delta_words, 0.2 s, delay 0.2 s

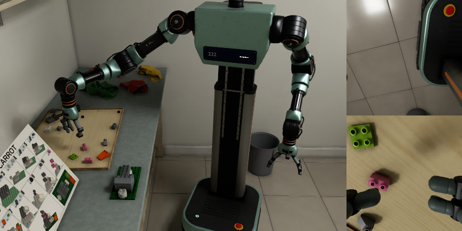R -461 802 1282, 0 100 -1, -73 0 69, 47, tips 0 -33 130, 12 32 131, -12 32 131. L 534 1041 1322, 0 100 0, -94 0 34, 126, tips 0 75 145, 12 -74 147, -12 -74 147. Base. Camera 1681, -1 49 87, 100 2 0

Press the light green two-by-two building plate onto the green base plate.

R left 1 down 4 near 10 tipaway 1 open 1t500500500i500499500m500499501 L left 1 down 1 near 7 tipaway 1 B537507529
